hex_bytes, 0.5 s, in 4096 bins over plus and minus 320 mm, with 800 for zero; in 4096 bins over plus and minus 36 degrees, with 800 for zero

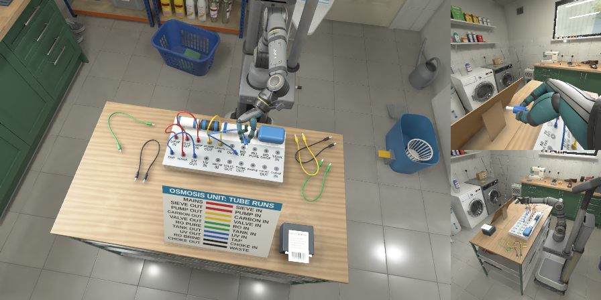R 87 849 470, -2 65 -76, -100 -8 -4, 2, tips 10 28 105, 13 49 106, 5 38 52. Base. Camera 1191, 2 89 45, 100 -2 0

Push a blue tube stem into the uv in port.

6648B990784F1F563DFFF800800800800807800800800800800800800
